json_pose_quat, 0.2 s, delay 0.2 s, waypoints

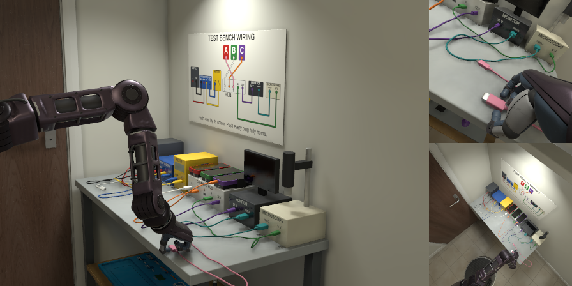R 116 -570 -3, 28 8 -96, 28 -96 0, 14, tips 15 21 90, 15 58 91, 6 36 62, -8 34 55, -18 33 50. Base. Camera -1087 -364 523, 95 -25 -19, -25 -97 0
{"arm": {"position": [0.116, -0.570, -0.003], "rotation": [0.019, -0.979, -0.140, -0.147], "gripper": 0.014, "thumb": [0.015, 0.021, 0.090], "index": [0.015, 0.058, 0.091], "middle": [0.006, 0.036, 0.062], "ring": [-0.008, 0.034, 0.055], "little": [-0.018, 0.033, 0.050]}, "base": [0.000, 0.000, 0.000]}

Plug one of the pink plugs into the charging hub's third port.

{"arm": {"position": [0.115, -0.569, -0.005], "rotation": [0.020, -0.979, -0.140, -0.147], "gripper": 0.007, "thumb": [0.014, 0.025, 0.090], "index": [0.015, 0.053, 0.091], "middle": [0.006, 0.037, 0.060]}, "base": [0.001, 0.000, 0.001]}
